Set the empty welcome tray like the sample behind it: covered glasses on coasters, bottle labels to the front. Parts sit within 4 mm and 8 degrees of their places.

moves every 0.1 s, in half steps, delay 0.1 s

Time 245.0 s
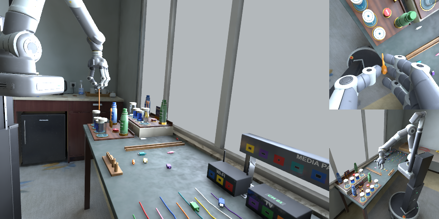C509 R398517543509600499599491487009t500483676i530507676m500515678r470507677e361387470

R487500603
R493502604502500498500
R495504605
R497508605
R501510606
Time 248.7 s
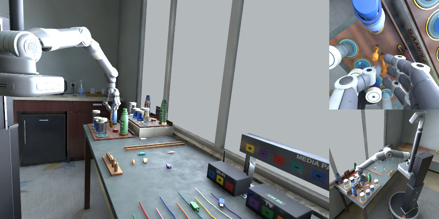C509 R400566616506600501599494487011t500482676i530507676m500516679r470507677e373449532

Rt500498500i500503500m500502500r500503500
Rt500496500i500504500m500503500r500504500
Rt500495500i500505500m500504500r500505500
Rt500495500i500510501m500504500r500510501
Rt500498500i500509501r500510501
Ri500508501
Ri500504501
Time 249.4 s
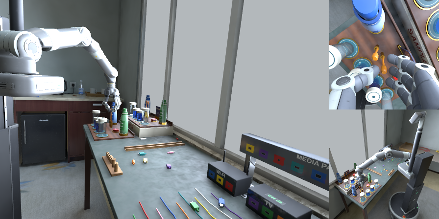C509 R400566616506600501599494487021t500477676i530517677m500521679r470517677e373449532

R500496500t500498500i500504501m500501500r500503501
R500480500
R500460498t500496500i500504500m500504499r500505500
R496440485t500488500i500512500m500512500r500512500
R491426470t500482500i500518500m500518500r500518500
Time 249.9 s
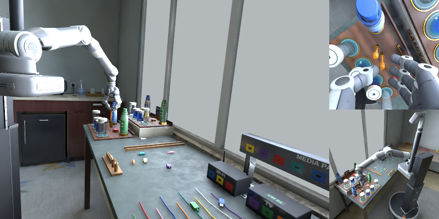C509 R400561616506600501599494487024t500475676i530522678m500523678r470522678e373446531

R487422455
R487424445
R486428439
R484434435
R482444434
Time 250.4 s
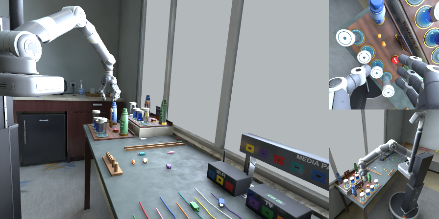C509 R397541604506600502599494487059t500458676i530540678m500540678r470540678e369424519

R483456441
R489482456
R492504472
R496508487
hold
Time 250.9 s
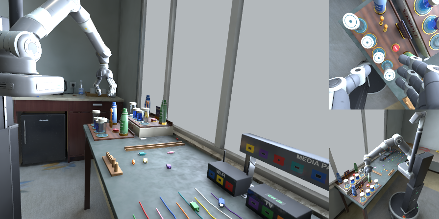C509 R393532590506600501599494487060t500457676i530540678m500540678r470540678e366411509

hold
hold
hold
hold
hold
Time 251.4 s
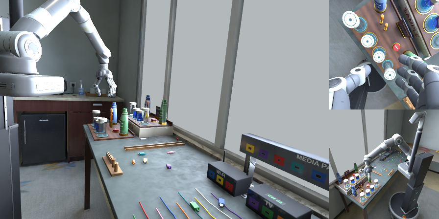C509 R393533590506600501599494487060t500457676i530540678m500540678r470540678e366411509

hold
hold
hold
hold
hold
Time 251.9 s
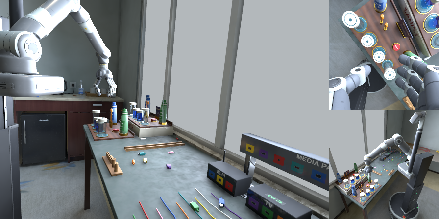C509 R393533589506600501599494487060t500457676i530540678m500540678r470540678e366411509

done
